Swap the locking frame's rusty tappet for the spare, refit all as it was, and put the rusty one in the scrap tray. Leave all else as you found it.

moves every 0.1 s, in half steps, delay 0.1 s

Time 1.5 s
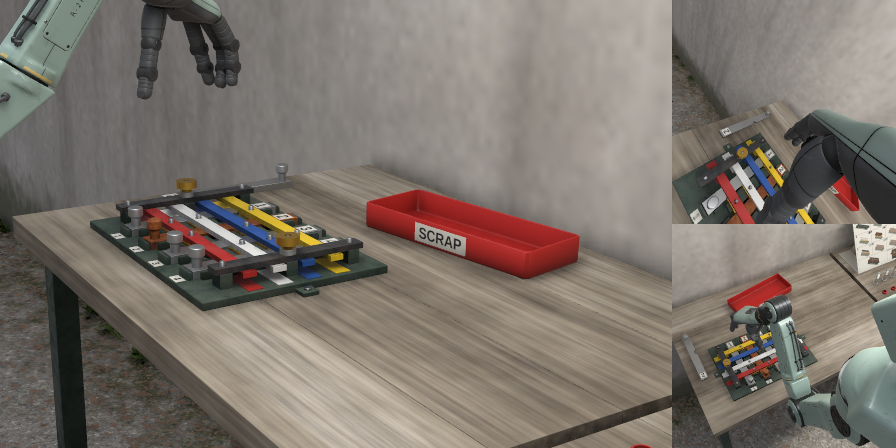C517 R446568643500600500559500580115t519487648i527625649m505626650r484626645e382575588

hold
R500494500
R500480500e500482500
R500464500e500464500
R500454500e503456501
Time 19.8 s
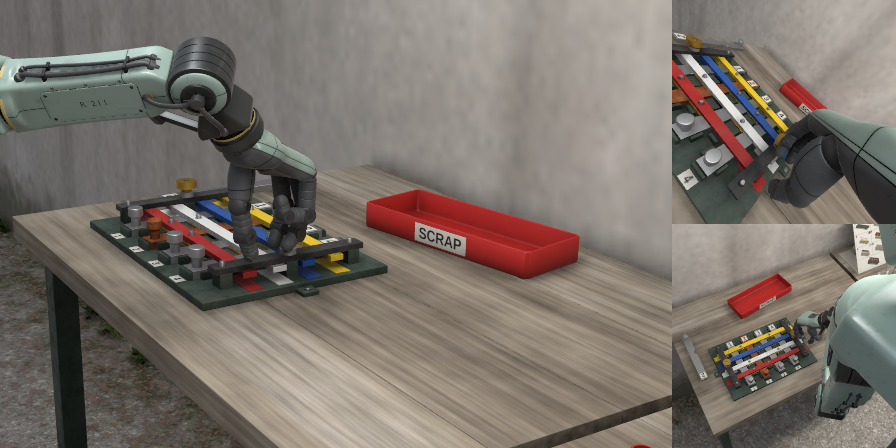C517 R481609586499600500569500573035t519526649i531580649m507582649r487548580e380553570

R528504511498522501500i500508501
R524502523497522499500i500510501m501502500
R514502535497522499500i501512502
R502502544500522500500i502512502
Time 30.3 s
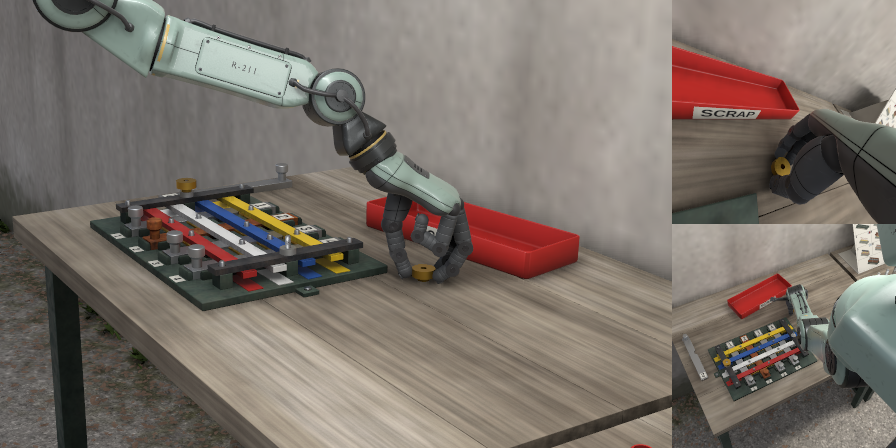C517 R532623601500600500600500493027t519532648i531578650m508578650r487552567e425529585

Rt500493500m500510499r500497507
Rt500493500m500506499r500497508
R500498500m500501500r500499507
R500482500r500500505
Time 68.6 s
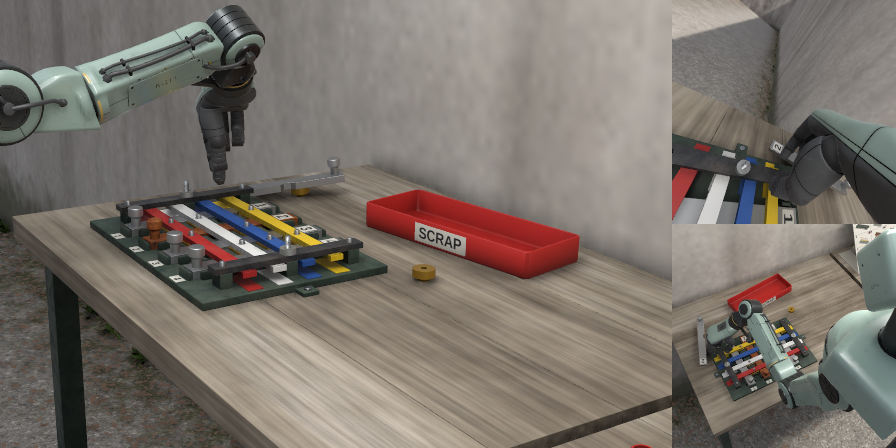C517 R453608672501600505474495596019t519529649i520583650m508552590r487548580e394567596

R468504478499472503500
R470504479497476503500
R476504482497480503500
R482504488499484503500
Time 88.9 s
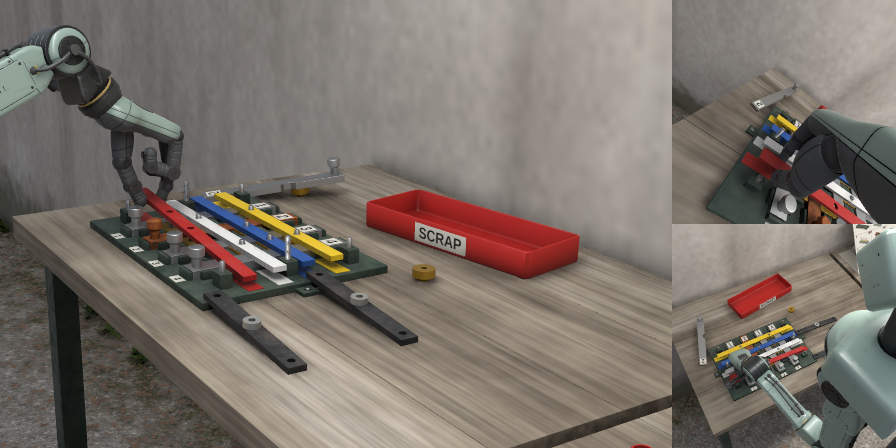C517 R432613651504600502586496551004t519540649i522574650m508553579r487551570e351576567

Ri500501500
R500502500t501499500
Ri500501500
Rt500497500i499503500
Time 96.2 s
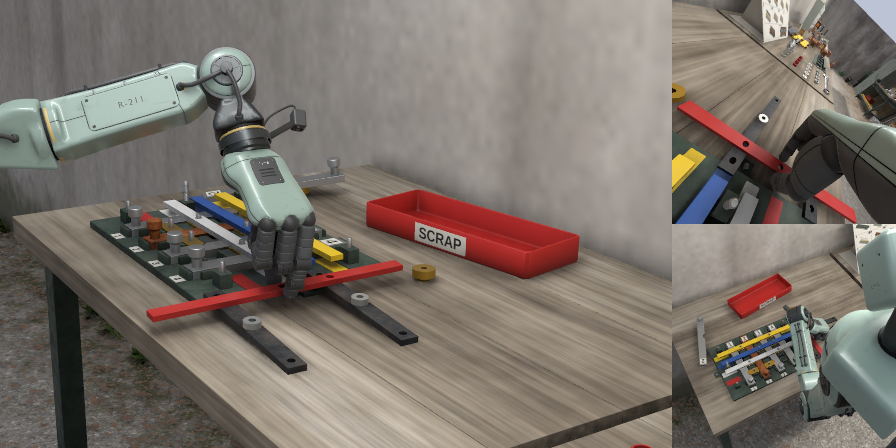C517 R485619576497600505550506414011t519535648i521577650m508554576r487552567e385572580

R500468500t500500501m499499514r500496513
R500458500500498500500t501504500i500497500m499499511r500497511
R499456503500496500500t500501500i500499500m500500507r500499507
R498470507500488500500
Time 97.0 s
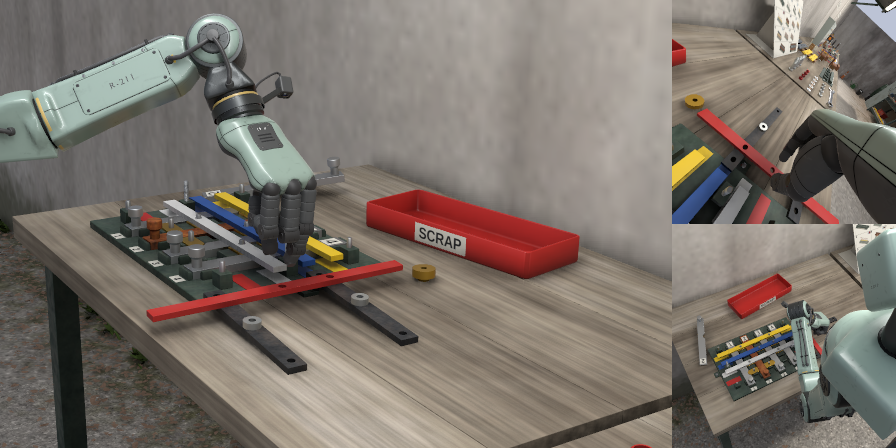C517 R484608579497600505565506424010t519535649i521577650m508552589r487548580e382573579

R495494519501464497500
R494494517501466497500
R496494517501466497500
R494496517501464497500
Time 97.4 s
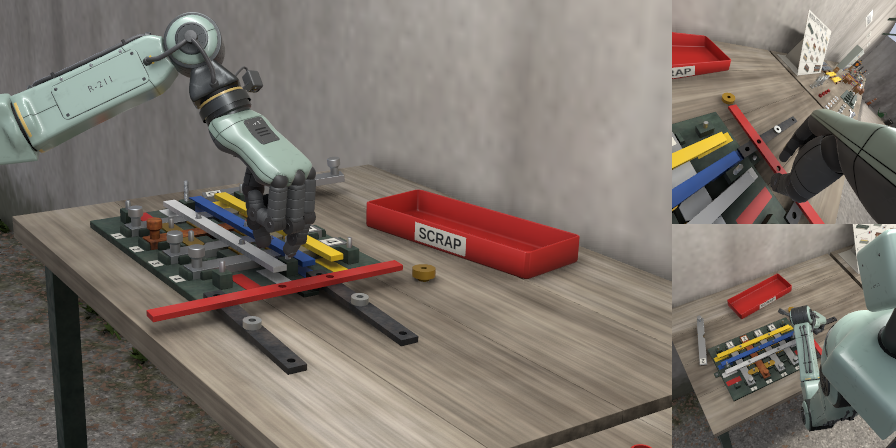C517 R483607583497600504582505442011t519535649i521577650m508552589r487548580e378574578

R495494519501464497500
R495494519501466497500
R497494519500466496500
R494494517501466497500
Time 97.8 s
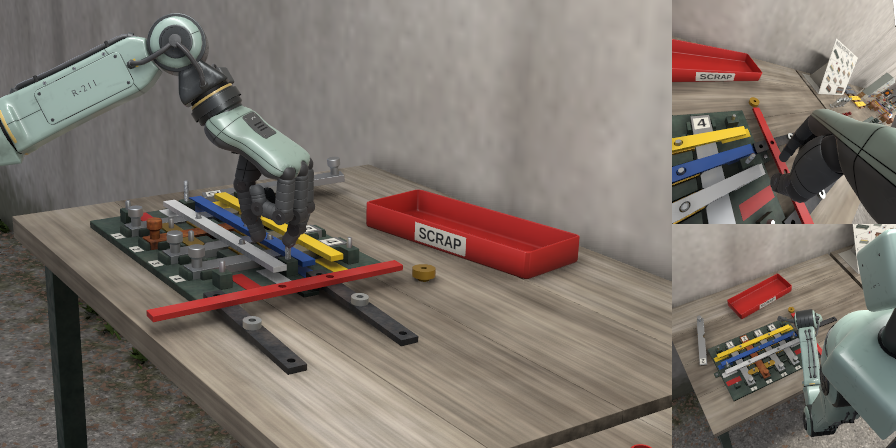C517 R482605587498600503595503470011t519535649i521577650m508552589r487548580e373575576

R494494517501464497500
R494494517500464496500
R494494517500466496500
R495494519501466497500
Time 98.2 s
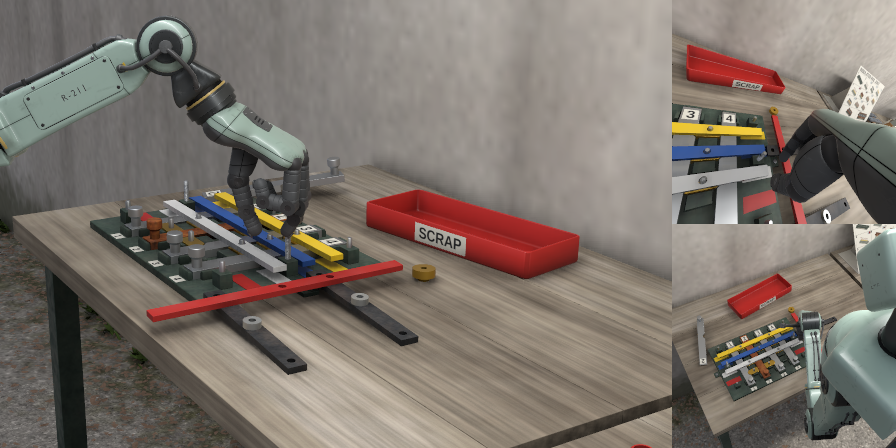C517 R481604591500600503600500497011t519535649i521577650m508552589r487548580e370576575

R495494519499464498500
R494494517499464496500
R494496517500466496500
R494496517501466497500
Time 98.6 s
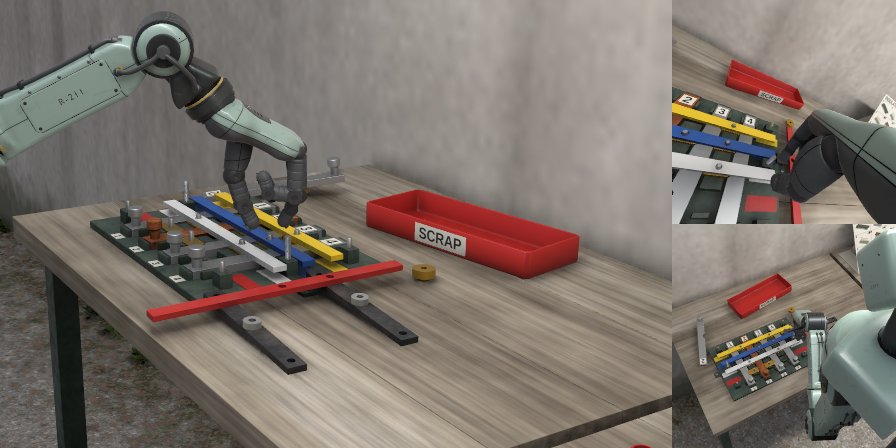C517 R480603595502600502597497524011t519535649i521577650m508552589r487548580e370576575

R494500517499466498500
R497518514499472498500
R499536513499478498500
R497542510499486498500
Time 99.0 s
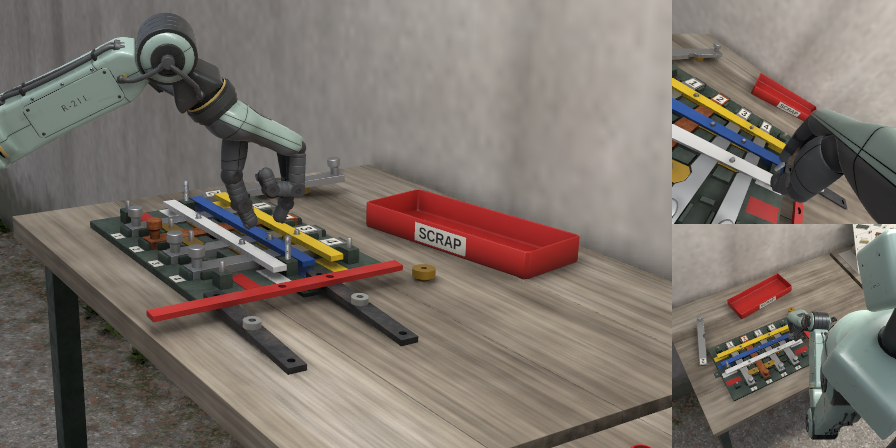C517 R479605599503600502588496546011t519535649i521577650m508552589r487548580e371576574

R497536503501494497500
R498522501502498499500
hold
hold
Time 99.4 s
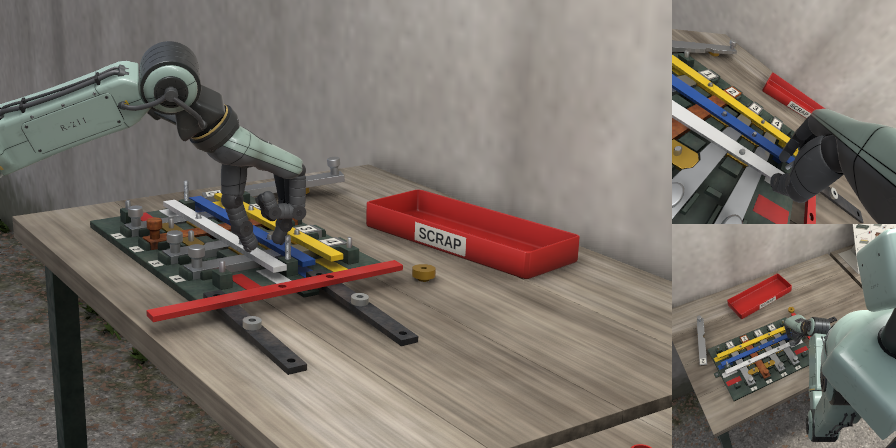C517 R478612600504600503586495551011t519535649i521577650m508552589r487548580e369576574

hold
hold
R500512500
R502524499t500501500i500499500
R502530499498500501500t500505500i500496500
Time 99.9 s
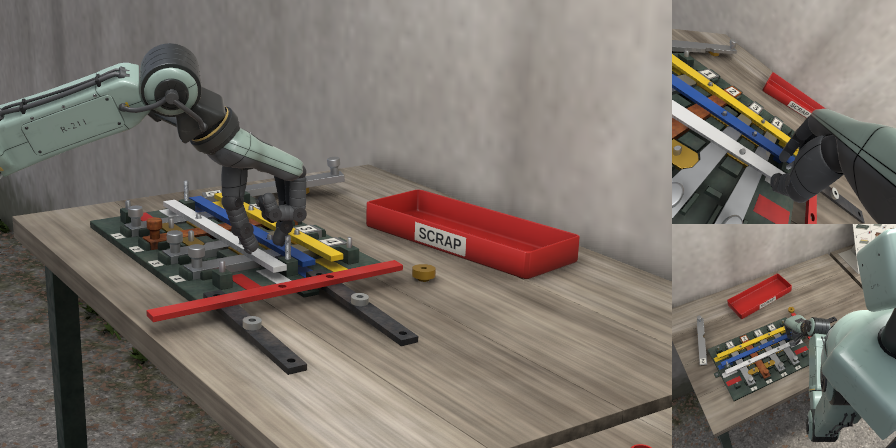C517 R479614600504600503586495551011t519535649i521577650m508552589r487548580e369576574

R502528499
R500516500t500504500i500495500
Rt501504499i501496499
Rt502511496i502489496m500500497r500500497
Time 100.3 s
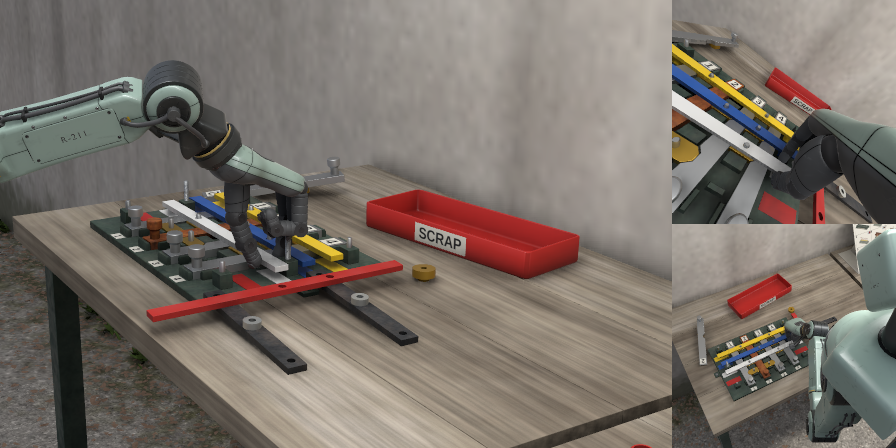C517 R479617600504600502586495551006t519538649i521574651m508552589r487548580e369576574

Rt502518494i503482493m500500496r500500496
Rt502519494i503482493m500500496
R497494499i503482494m500500496r500500497
R497482499m500500496r500500497
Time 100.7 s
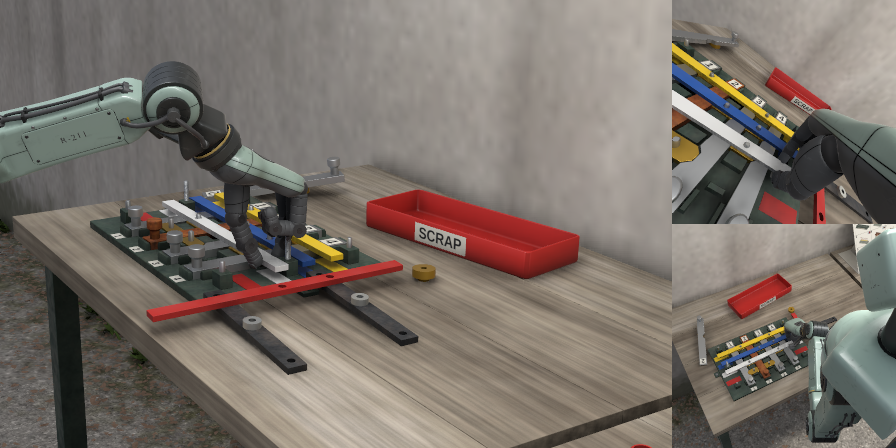C517 R479618600504600502586496551004t519540648i521573649m508553585r487548576e369576574

R500472500m500500496r500500497
R501472502m500500496r500501497
R507480506t502516495i503484495m500500496r500501497
R511494506t501513496i502487496m500500498r500500498
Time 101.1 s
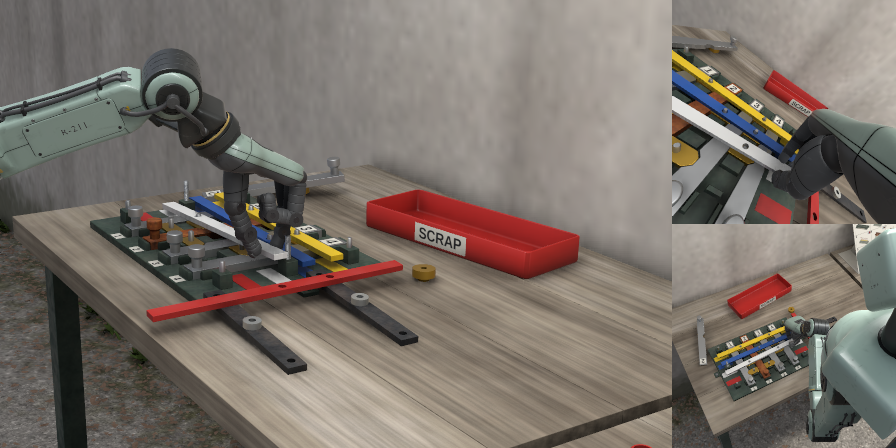C517 R479613600504600502586496551004t519540648i521573650m508553579r487549572e370576574

R509504505t500505499i500495499m500500501r500499501
R503508501t500499500i499500500m500500502r500499502
R500506500i500501500m500500502
Ri500501500
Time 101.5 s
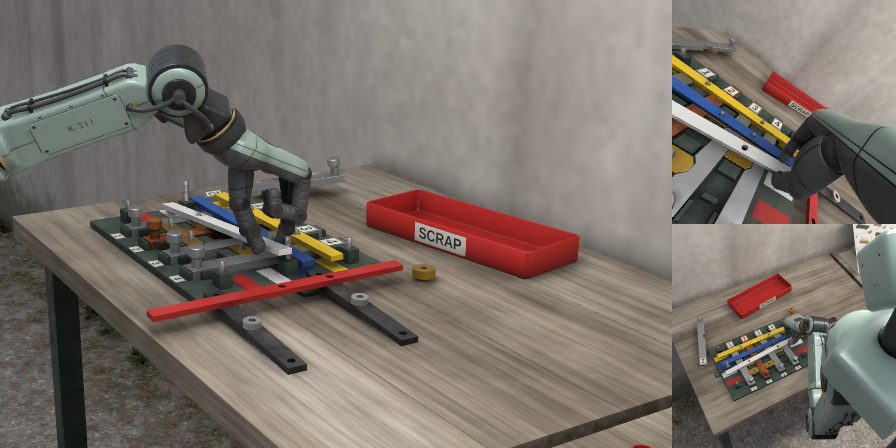C517 R480613601504600502586496551007t519538649i521574650m508553579r487548572e371576574

Rt501500500i500501500
Rt501498500i500503500
Rt500497500
hold
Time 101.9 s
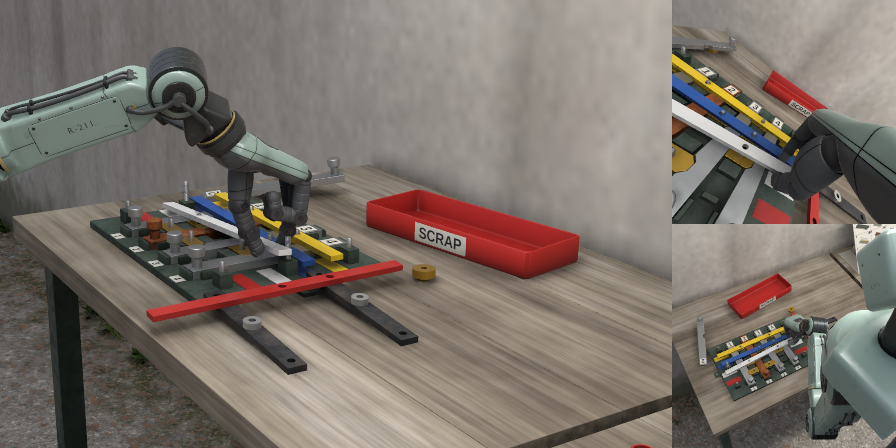C517 R480614601504600502586496551010t520536649i521576650m508553580r487548572e371576574

R500486500m500500502r500500502
R500472500i499501500r500500504
R498468505m500500503r500500505
R491474514r500500504
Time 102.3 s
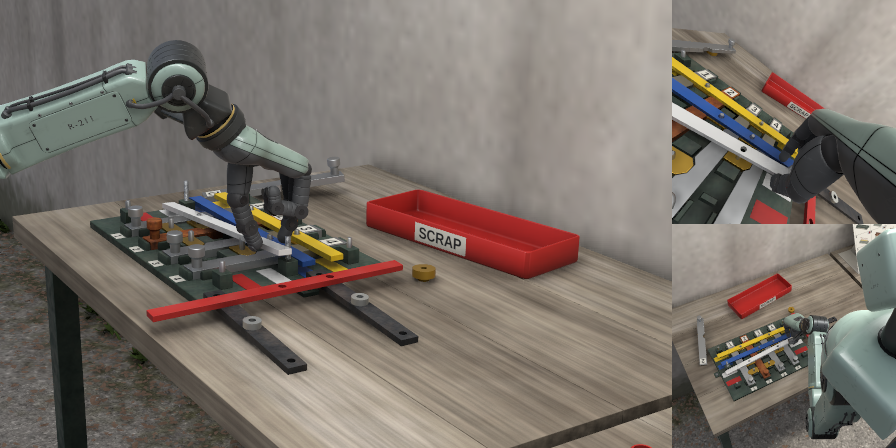C517 R480610601504600502586496551012t519534649i521578650m508553582r487548576e372576575

R478484532500498500500i500501500m499500503r500500503
R464496551
R454500568500498500500m500500503
R445500578502496499500m500500503
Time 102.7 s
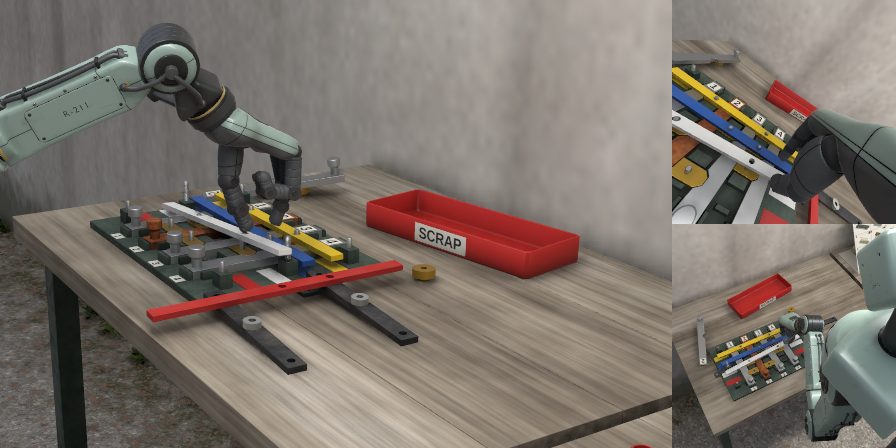C517 R474607610504600502586496552013t519534649i521579650m508553585r487548579e367576575

R446500577
R451502571500498500500m500500503
R464504555501498502500
R475508536
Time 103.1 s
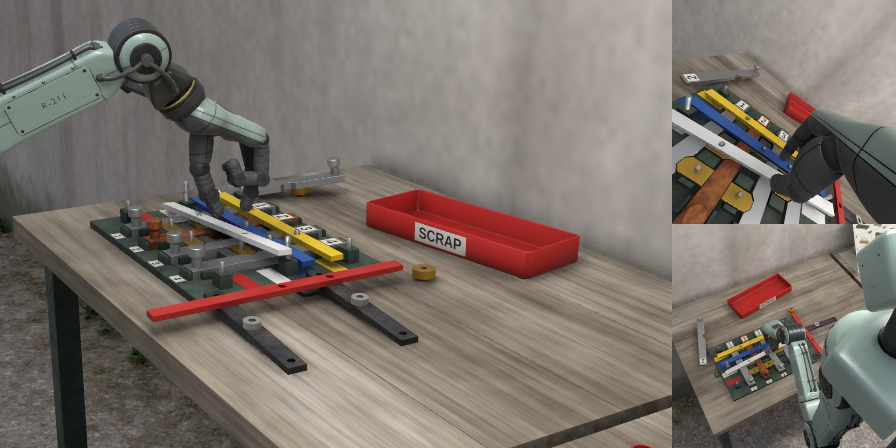C517 R463607626504600502585495553013t519534649i521579650m508552589r487548579e361577575

R488518518
R498526505502498499500
R500520500
hold
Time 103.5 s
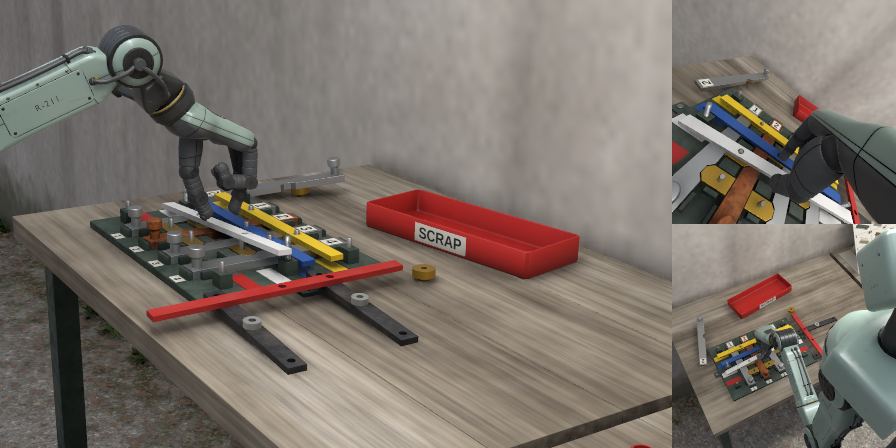C517 R461611629504600503584495554013t519534649i521579650m508552589r487548579e359577574

hold
hold
hold
R500508500
R502518499498502501500t500501500i500498500
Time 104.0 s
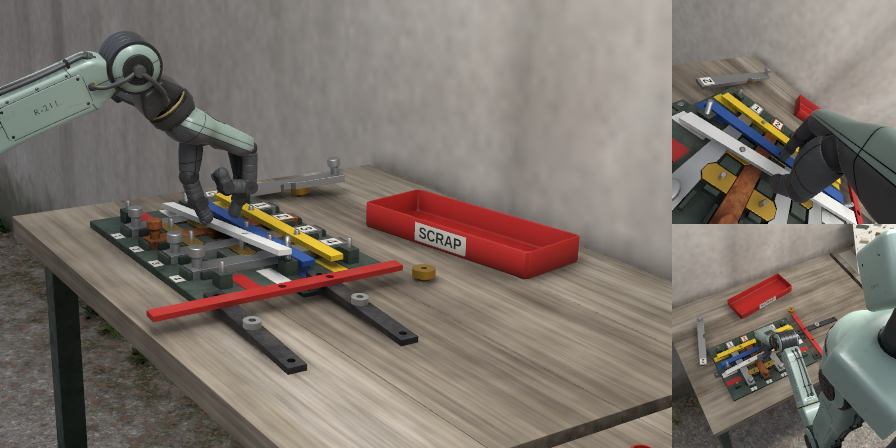C517 R461612629504600503584495554013t519534649i521579650m508552589r487548579e359577574

R502522499t500505500i500495500
R503518501500502500500i500495500
R501512502t500504500i500494500
R500504500t501500500i500498500
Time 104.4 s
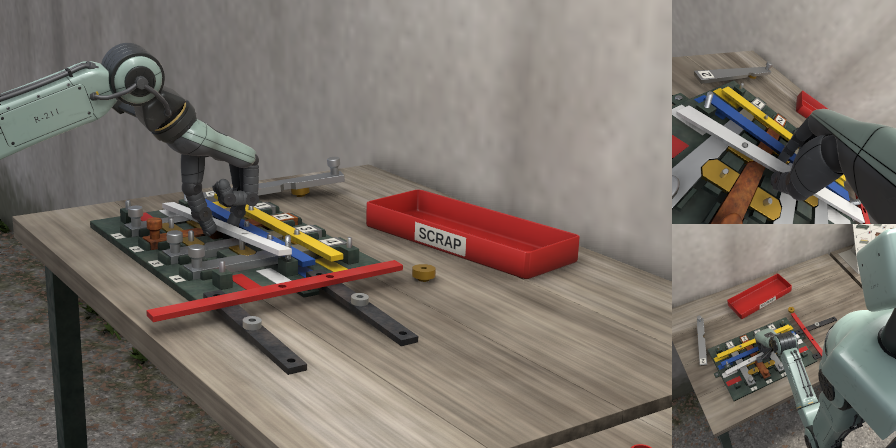C517 R461616629503600502585496553007t519537649i521574650m508552590r487548579e359577574

Rt501509497i501491497m500500498r500500499
Rt502519494i503482493m500499496r500500496
R500498500t502524492i504477491
R500484500t502524492m500500496r500500496
R500468500i504477491m500500496r500500497
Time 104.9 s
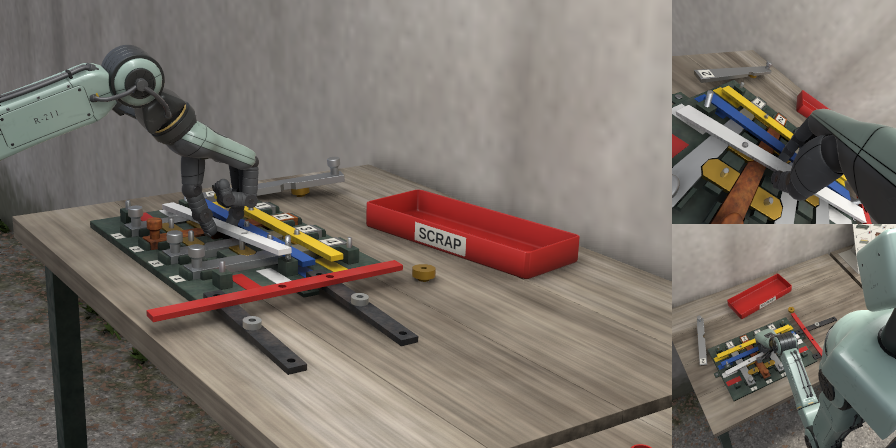C517 R461616629503600502585496553004t519539648i521572650m508552586r487548576e359577574

R503444501t503524491m500500496r500500497
R500426500m500500496r500501497
R501430497500502500500
R505448490500508500500m500500496r500501497
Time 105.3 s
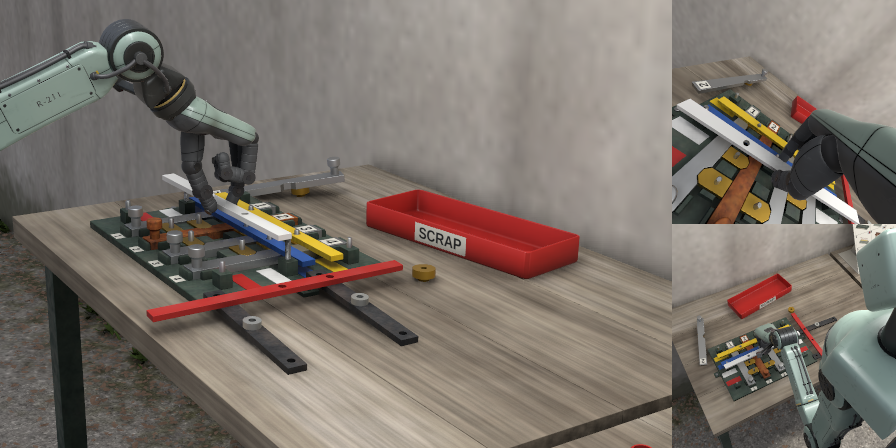C517 R461604629504600502585495553004t520540648i521572650m508552581r487549571e362577576

R511472479502516499500
R515492468502522499500m500501497r500501498
R518502458502530499500
R520504453502534499500m500502498r500502499
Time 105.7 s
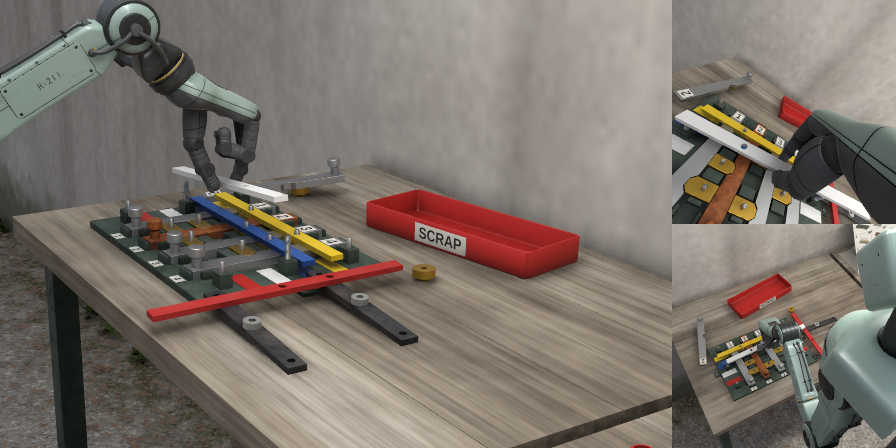C517 R464599624505600503591495540004t519540648i521572650m508553577r487550569e362577575

R520504451502536499500
R521502451501536497500
R522502453501536497500
R520502453504534499500
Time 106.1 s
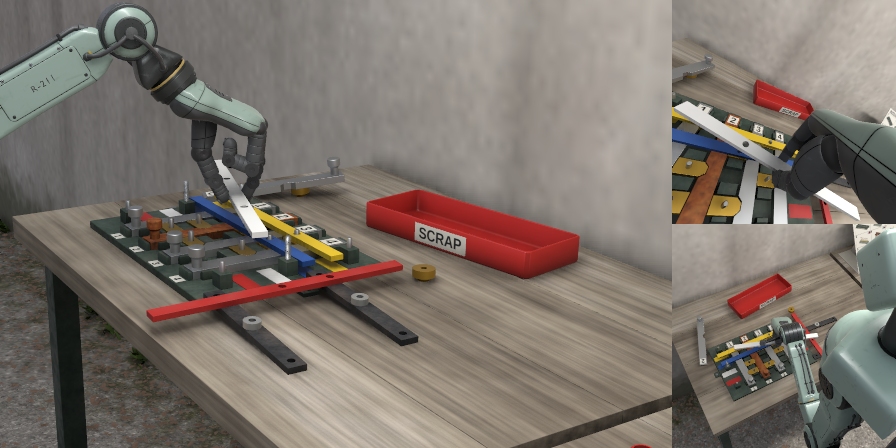C517 R469601613506600503599493514005t519540648i521572650m508555575r487552568e361577575

R522502453504534499500
R522504453502536499500
R520504453502536499500
R520502453502536499500
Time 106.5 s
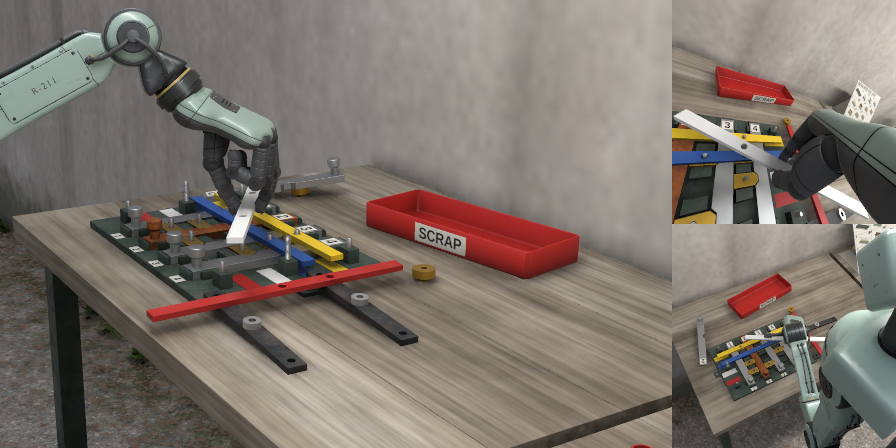C517 R473602604507600504599493490005t519540648i521572650m508555575r487552568e362577575

R522502453502536499500
R521502451502536499500
R521502451502534499500
R522502453503534501500
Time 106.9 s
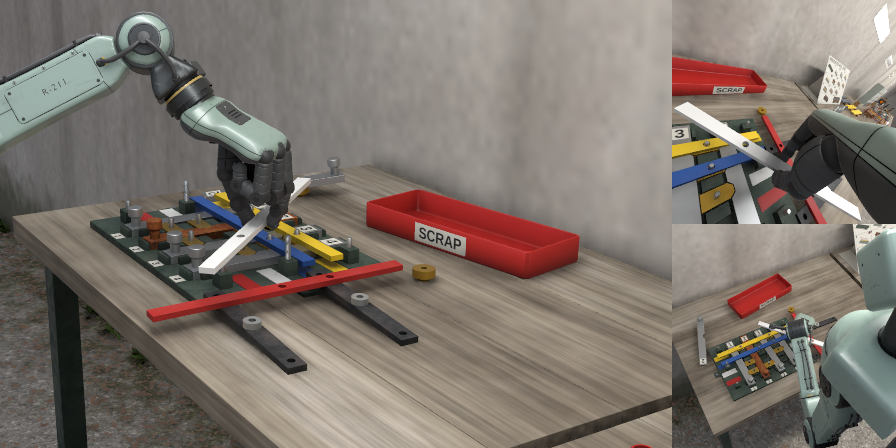C517 R478603593509599505593494463005t519540648i521572650m508555575r487552568e365576576

R520502453504536500500
R520502453504536499500
R520504451503536501500
R522502453503534501500
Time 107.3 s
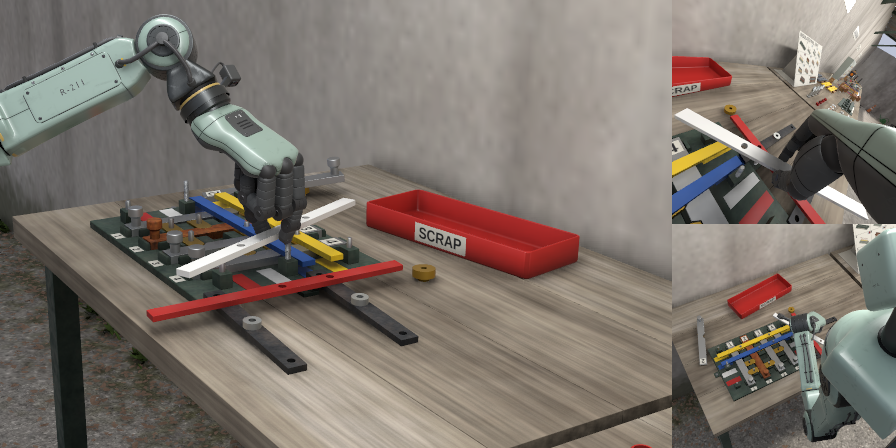C517 R484605581510599506577496436005t519540648i521572650m508555575r487552568e373575577

R522502453503534501500
R520504453504534500500
R518512458504530500500
R514524469503524501500
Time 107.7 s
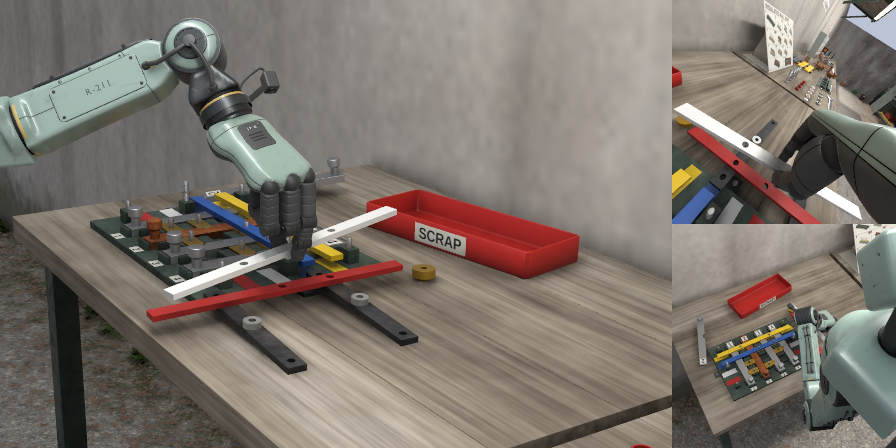C517 R489606571511599507558499418005t519540648i521572650m508555575r487552568e380574577

R508544482501516502500
R505560491500508500500t503518494i503482494
R500550496t501506498i501494498
R497530499t500499500i500500499
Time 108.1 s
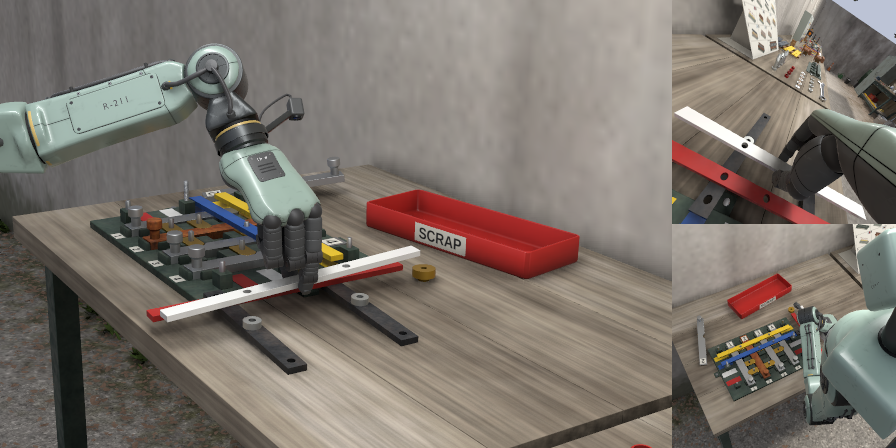C517 R491618567510599507549501413005t519540648i521573650m508555575r487552568e381574577

Ri500501500
R498500501
Rt500499500i500501500
Rt500497500i500502500
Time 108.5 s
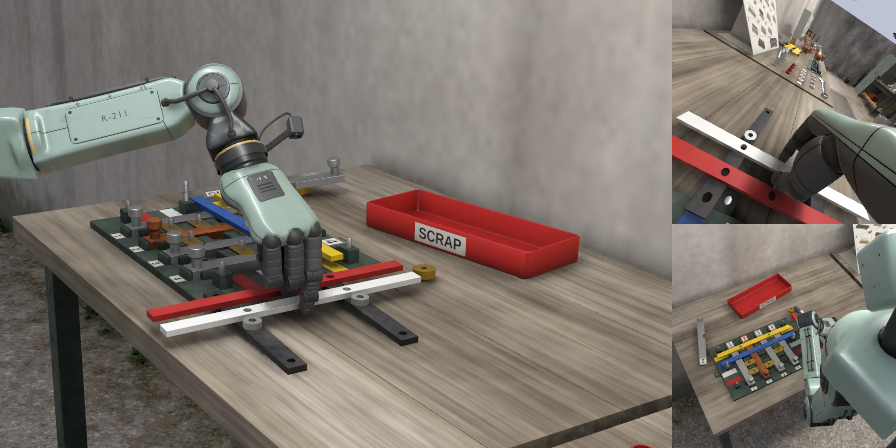C517 R490620567511599506549500413008t519538648i521575650m508555575r487552568e381574577

Rt500496500
R500498500t500498500
R500482500t500498500m500500502r500499501
R498466501t501500500i500499500
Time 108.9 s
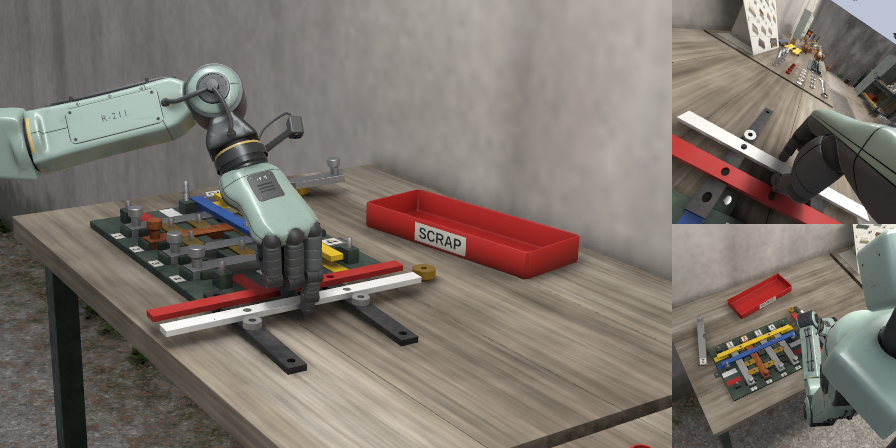C517 R490618567511599506549500413012t519535648i521577650m508554576r487551568e381574577

R499454503500498500500m500501504r500498504
R500450504500494500500i499500500m500498507r500499506
R500466511498488501500t500500501i500501500m500499505r500499507
R498486518498480501500i500501500m500497506r500499506
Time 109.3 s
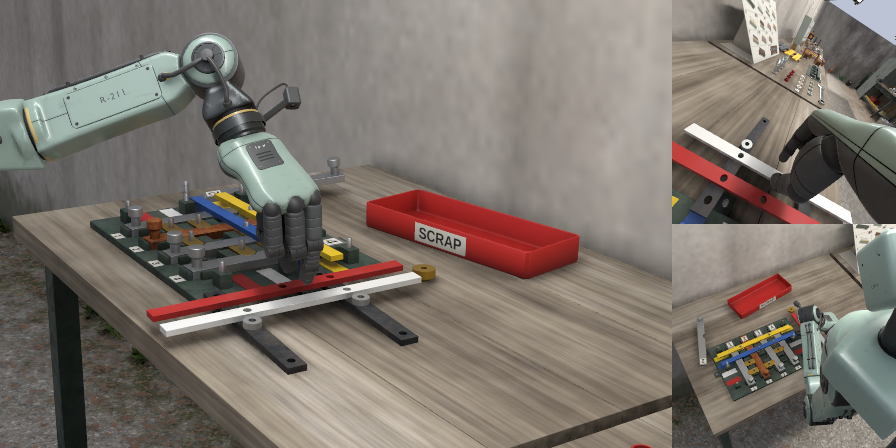C517 R490609567511599507552500414010t520535648i521577650m508553582r487550573e382574577

R499494524499472498500m500498505r500499505
R498494529499466496500m499500506
R497494529497464499500m499500503
R497494529497464499500m500501502
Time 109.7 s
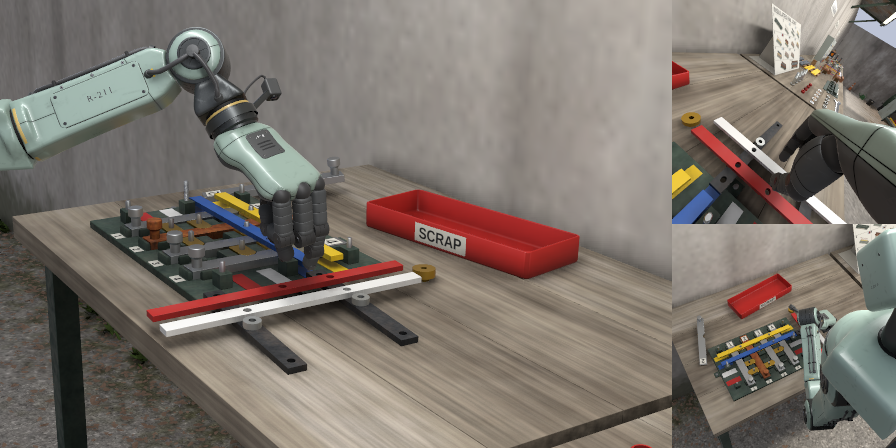C517 R490608574510599507572498431010t520535649i521578650m508552589r487548579e377575576

R499494530499464496500
R499494530499466496500
R498494529497466499500
R499494530497464499500
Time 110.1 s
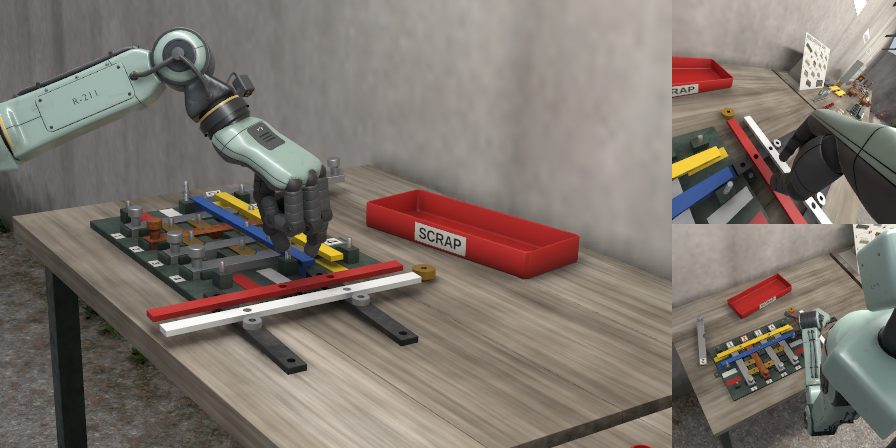C517 R489606581510599508588495453011t520535649i521578650m508552589r487548579e374575576

R499494530497464499500
R499494530497464499500
R497494529497464499500
R497494529497464499500
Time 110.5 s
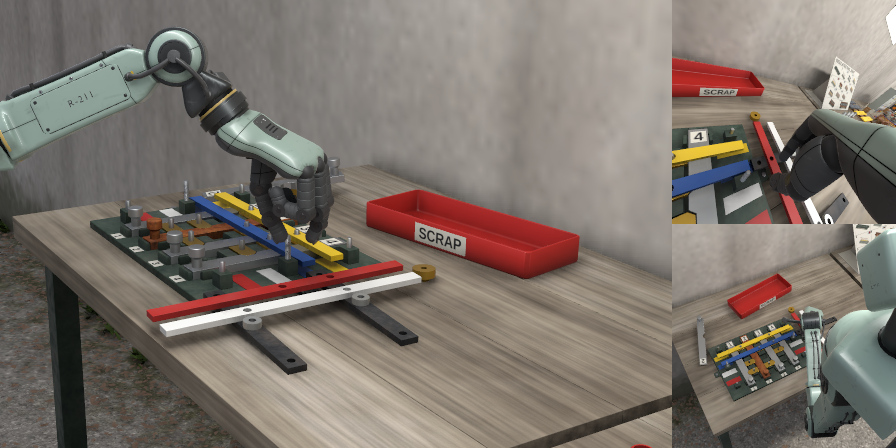C517 R489605588508599507598493480011t520535649i521578650m508552589r487548579e372575575

R499494530497466499500
R499494530498466501500
R499494530496464501500
R499494530496464500500
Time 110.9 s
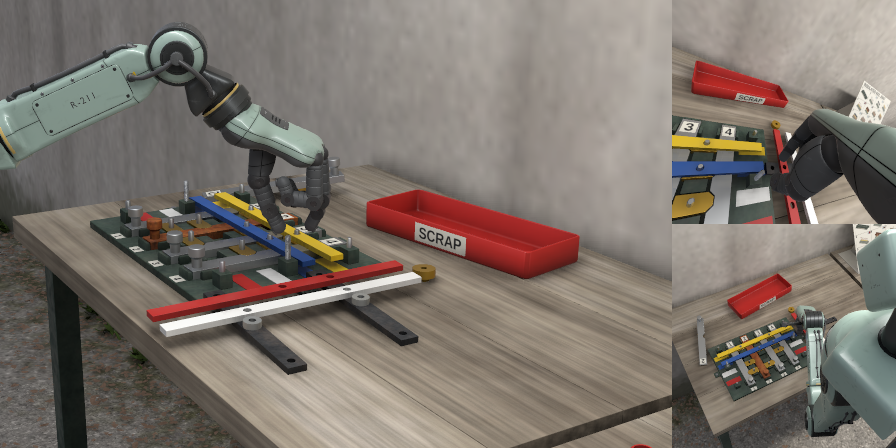C517 R489604594506600506600493507011t520535649i521578650m508552589r487548579e374575575

R499494530496464500500
R499494530496464501500
R497494531496466501500
R498500529496466501500
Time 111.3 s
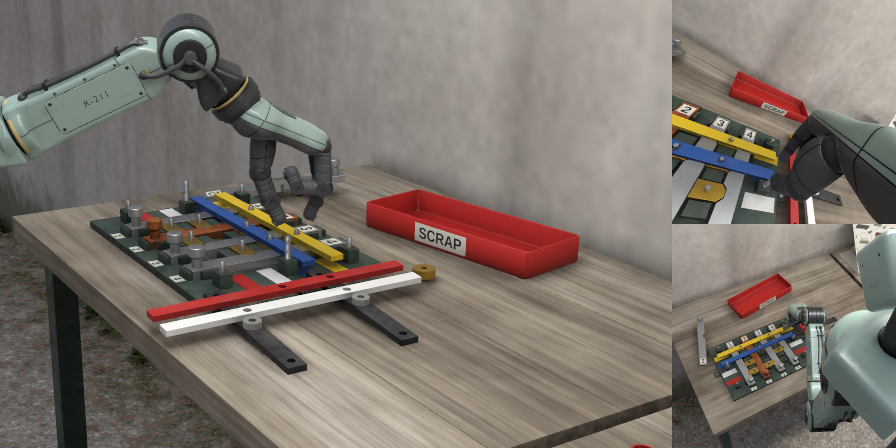C517 R488602601505600504594494534011t520535649i521578650m508552589r487548579e378574576

R499518526498470501500
R499536520498478501500
R498542512498488501500
R500538504500494500500
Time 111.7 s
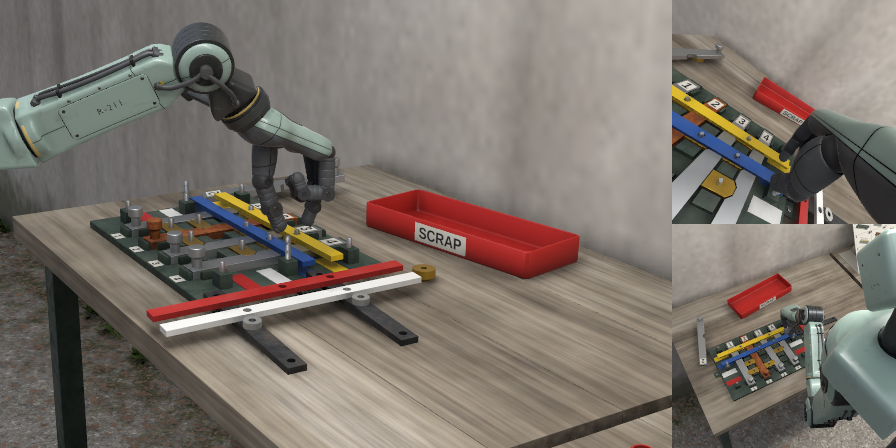C517 R488609606504600502586496550011t520535649i521578650m508552589r487548579e380574576

R498524501
hold
hold
hold
hold
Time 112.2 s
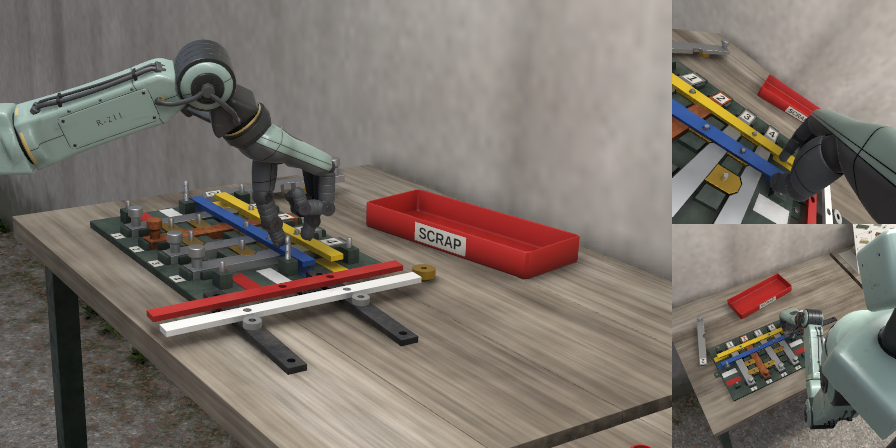C517 R488612606504600502586496551011t520535649i521578650m508552589r487548579e379574576

R501512502
R503526501t500503500i500498500
R502530499t500506500i500495500
R500528500t500506500i500495500
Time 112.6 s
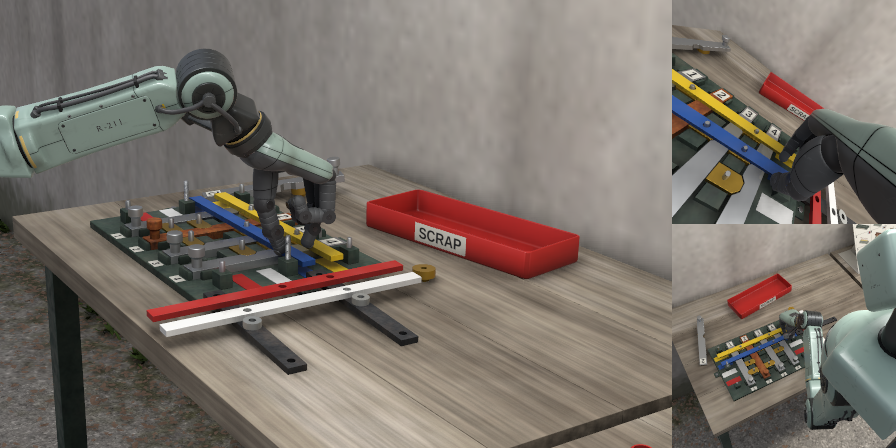C517 R488616606503600502586496551007t520538649i521575650m508552589r487548579e379574576

R500516500t500502499i500498499
Rt500507497i501493497m500500498r500500499
Rt501508497i502492497m500500496r500500496
Rt501509498i502491498
